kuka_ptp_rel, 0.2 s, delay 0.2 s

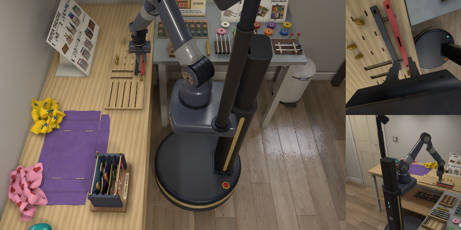R joints 43 47 97 0 36 -137, 363 -284 91, 0 1 -100, -100 -6 0, 27. Torso joints 579. Base. Camera 104 876 1293, 4 -56 -83, -100 -7 0

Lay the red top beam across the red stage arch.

PTP_REL {A1 0.72, A2 2.13, A3 -1.49, A4 -0.01, A5 -0.64, A6 -0.71}
